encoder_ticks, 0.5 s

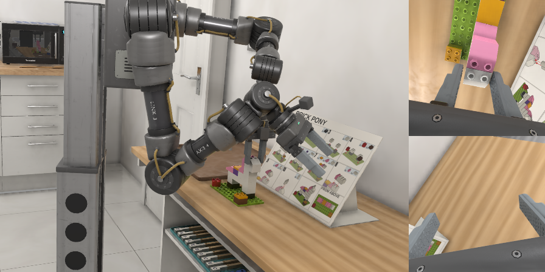R joints 6 -3 22 135 -42 -89 50, 502 -346 252, 75 -22 -63, -42 -89 -19, 110. L joints 87 -1 -115 103 -67 -8 125, 409 17 139, 0 0 -100, 92 39 0, 38. Torso joints 846. Base. Camera 112 -1443 566, 9 97 -24, 99 -7 7
2116,2019,2299,3587,1566,1041,2614,110,3041,2038,744,3215,1290,1959,3471,38,846,0,0,2048

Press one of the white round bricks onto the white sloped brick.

2116,2022,2296,3586,1558,1041,2625,110,3100,2149,762,3347,1271,1969,3529,33,846,0,0,2048
